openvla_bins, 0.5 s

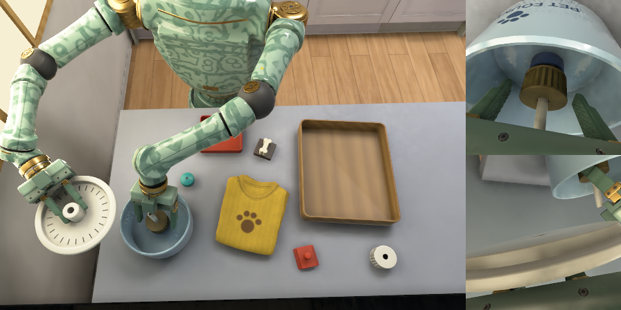R -381 137 758, 64 77 1, 73 -62 27, 38. L -210 181 872, -8 80 60, 98 17 -9, 86. Base. Camera 937, -1 -42 -91

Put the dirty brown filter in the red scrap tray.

128 128 128 128 128 128 75 128 127 126 128 128 128 131 128 128 128
